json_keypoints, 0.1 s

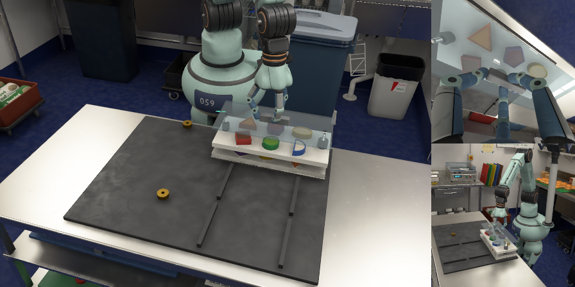R 385 256 140, 8 7 -99, -3 100 6, 30, tips 0 -37 146, 14 10 146, -13 8 147. Base. Camera 1255 361 711, -76 -23 -61, -29 96 0
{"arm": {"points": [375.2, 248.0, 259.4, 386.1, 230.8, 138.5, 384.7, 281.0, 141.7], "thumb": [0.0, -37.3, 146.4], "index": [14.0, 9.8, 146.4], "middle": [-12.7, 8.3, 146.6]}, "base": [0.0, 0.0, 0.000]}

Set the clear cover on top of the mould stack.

{"arm": {"points": [375.1, 247.9, 257.4, 385.9, 238.1, 137.0, 384.9, 273.8, 139.3], "thumb": [0.0, -25.5, 143.4], "index": [-3.6, 0.9, 136.4], "middle": [3.4, 0.7, 138.1]}}
